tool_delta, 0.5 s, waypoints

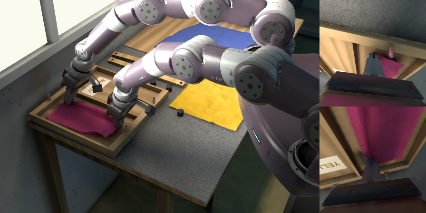R -295 815 1032, -40 92 5, -43 -14 -89, 3. L -114 817 921, -19 94 27, -52 14 -84, 3. Base. Camera 849, 2 63 77, 100 -2 0

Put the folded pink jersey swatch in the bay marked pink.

R498505495500500500499 L498502494500500500503 B500500500
